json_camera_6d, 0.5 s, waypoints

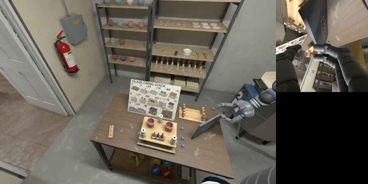R 558 177 819, -66 56 50, 27 80 -53, 42, tips 0 -78 177, 15 -14 153, -15 -14 153. Base. Camera 908, -1 -73 -68
{"arm": {"position": [0.558, 0.177, 0.819], "rotation": [0.701, 0.218, 0.679, 0.269, 0.801, -0.535], "gripper": 0.042, "thumb": [0.000, -0.078, 0.177], "index": [0.015, -0.014, 0.153], "middle": [-0.015, -0.014, 0.153]}, "base": [0.000, 0.000, 0.000]}

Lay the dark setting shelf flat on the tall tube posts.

{"arm": {"position": [0.557, 0.230, 0.874], "rotation": [0.702, 0.217, 0.678, 0.273, 0.797, -0.538], "gripper": 0.035, "thumb": [0.000, -0.072, 0.176], "index": [0.015, -0.016, 0.152], "middle": [-0.015, -0.016, 0.152]}, "base": [0.000, 0.000, 0.000]}
